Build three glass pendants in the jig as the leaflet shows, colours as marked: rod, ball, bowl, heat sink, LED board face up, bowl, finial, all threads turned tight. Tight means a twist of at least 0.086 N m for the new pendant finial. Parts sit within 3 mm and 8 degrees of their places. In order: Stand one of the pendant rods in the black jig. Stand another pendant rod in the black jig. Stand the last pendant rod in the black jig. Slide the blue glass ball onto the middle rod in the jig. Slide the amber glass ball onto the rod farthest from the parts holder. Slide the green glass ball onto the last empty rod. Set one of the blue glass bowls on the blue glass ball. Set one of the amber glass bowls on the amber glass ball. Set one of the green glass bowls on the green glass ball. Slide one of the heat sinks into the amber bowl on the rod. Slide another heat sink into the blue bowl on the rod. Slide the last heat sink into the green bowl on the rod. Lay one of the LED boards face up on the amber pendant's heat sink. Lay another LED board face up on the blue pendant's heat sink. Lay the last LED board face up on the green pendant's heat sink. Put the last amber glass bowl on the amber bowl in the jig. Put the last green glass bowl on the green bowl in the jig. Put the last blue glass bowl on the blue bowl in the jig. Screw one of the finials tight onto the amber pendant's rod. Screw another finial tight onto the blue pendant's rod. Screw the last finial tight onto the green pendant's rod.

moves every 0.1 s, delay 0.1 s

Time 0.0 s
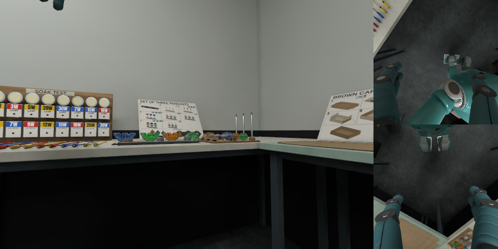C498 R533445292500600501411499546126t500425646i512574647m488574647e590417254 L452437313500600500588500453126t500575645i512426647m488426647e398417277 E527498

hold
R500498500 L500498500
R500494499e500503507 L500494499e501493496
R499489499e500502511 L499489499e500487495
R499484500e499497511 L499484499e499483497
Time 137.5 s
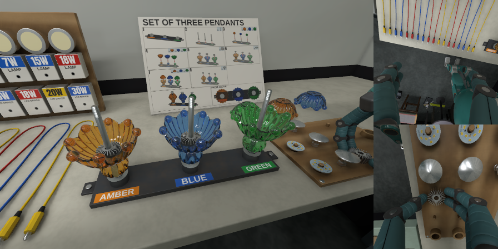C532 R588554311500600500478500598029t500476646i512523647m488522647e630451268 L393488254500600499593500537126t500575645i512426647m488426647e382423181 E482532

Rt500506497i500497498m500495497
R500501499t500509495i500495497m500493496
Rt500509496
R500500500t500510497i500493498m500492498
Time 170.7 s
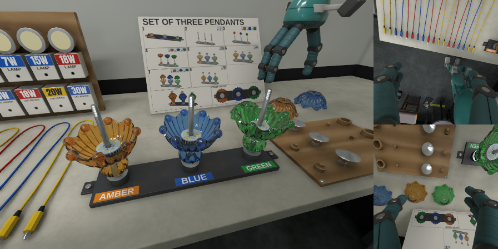C532 R560523345500600500405500470115t500433645i512565647m488566646e611454292 L393488254500600499593500537126t500575645i512426647m488426647e382423181 E482532

R522510527500534499500
R521513527501535499500
R521520525501534499500
R517528521501528500500
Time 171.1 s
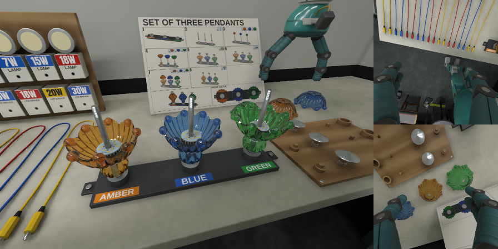C532 R569528357500600500403500522115t500433645i512565647m488566646e608457295 L393488254500600499593500537126t500575645i512426647m488426647e382423181 E482532

R513533515500520500500
R507531508500511500500
R502523503
R500512501501501500500
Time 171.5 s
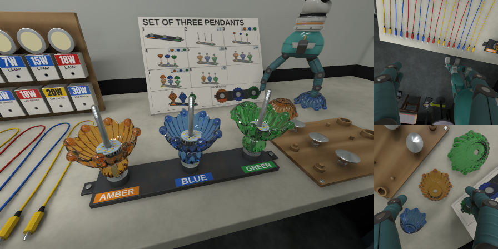C532 R575541364500600499414500552115t500433645i512565647m488566646e604464298 L393488254500600499593500537126t500575645i512426647m488426647e382423181 E482532

R500504500
hold
hold
R500508499
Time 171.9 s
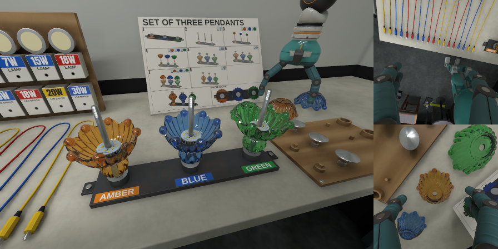C532 R575544364500600500415500553115t500433645i512565647m488566646e604466298 L393488254500600499593500537126t500575645i512426647m488426647e382423181 E482532

R500516498
R500521498
R499521499e495507503
R499519500
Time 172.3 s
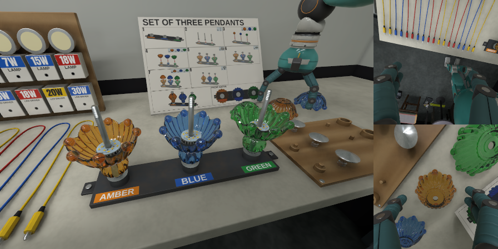C532 R575549364500600500415500553115t500433645i512565647m488566646e604469298 L393488254500600499593500537126t500575645i512426647m488426647e382423181 E482532

R500516500
R501511500500501499500
R500503500
Ri500501500
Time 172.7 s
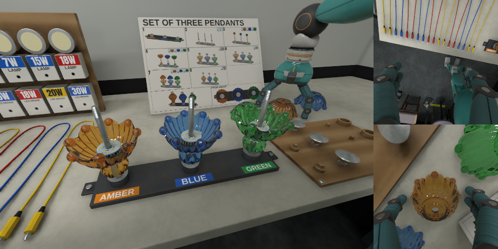C532 R574557363500600500415500553115t500433645i512565647m488566646e602472299 L393488254500600499593500537126t500575645i512426647m488426647e382423181 E482532

hold
R500500500t500504500i500496500m500495500
Rt500512500i500489500m500487500
Ri500489500
Rt500509500i500489500m500488500
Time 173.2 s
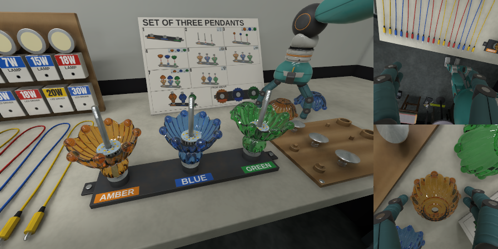C532 R574556363500600500415500553106t500438646i512562647m488561646e602472299 L393488254500600499593500537126t500575645i512426647m488426647e382423181 E482532

Rt500493500i500489500m500495500
Rt500495500i500499500m500498500
Rt500504502i500499501m500496501
Rt500512502i500495501m500492501
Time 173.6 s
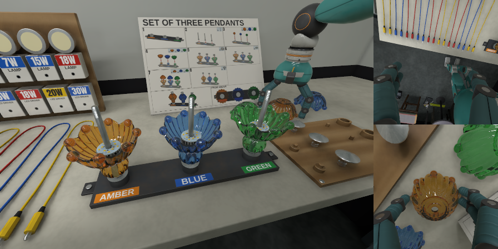C532 R574556363500600500415500553097t500438646i512552647m488552646e602472299 L393488254500600499593500537126t500575645i512426647m488426647e382423181 E482532

Rt500513502i500492501m500490501
Rt500513500i500487500m500486500
Rt500514500
Rt500515500m500486500
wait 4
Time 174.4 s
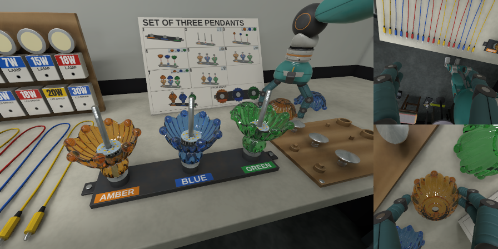C532 R574556363500600500415500553091t500442646i512551647m488550647e602472299 L393488254500600499593500537126t500575645i512426647m488426647e382423181 E482532

R500500500
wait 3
R500498500
R500489500
R498476500
R492462496500499500500
R486452491500498500500
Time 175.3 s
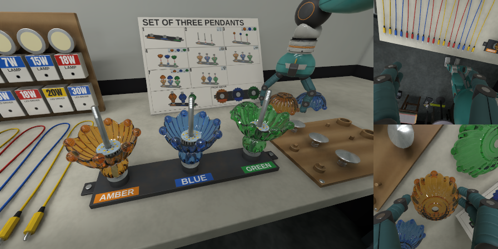C532 R574549363501600500415500553091t500442646i512550647m488550647e603469299 L393488254500600499593500537126t500575645i512426647m488426647e382423181 E482532

R475454485500497500500
R466463479500496500500e502479498
R458474473499495500500e498483500
R454482470499495500500e494489503
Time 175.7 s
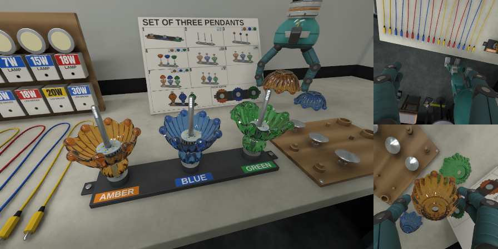C532 R562531356501600501413500548091t500442646i512550647m488550647e605459297 L393488254500600499593500537126t500575645i512426647m488426647e382423181 E482532

R452485470500494501500e490493505
R452488470499494500500e486495507
R452488470499494500500e483495509
R452490469499494500500e480496511
